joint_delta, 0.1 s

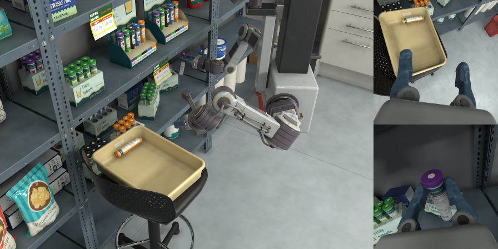R joints 101 76 13 92 -68 41 90, 429 -544 731, 90 -44 3, -44 -90 0, 26. L joints 161 64 48 80 82 -62 48, 372 334 982, 30 -70 -64, -93 -37 -3, 72. Torso joints 251. Base. Camera 339 1414 1815, 3 -79 -62, -100 -4 0

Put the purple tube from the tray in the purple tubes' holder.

R323395558263479542679474 L500499499499501499498500 B500500500
